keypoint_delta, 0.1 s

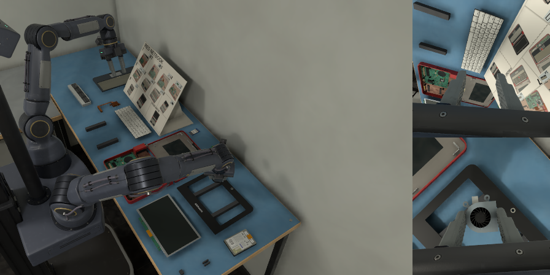R 99 1065 912, 3 92 39, 100 -1 -5, 44. L -361 917 1402, 22 93 -31, 68 8 73, 44. Base. Camera 1160, 3 68 73, 100 -5 0

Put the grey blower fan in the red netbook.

R479499512492499491476500510 L506509507487506503476508516 B500500500
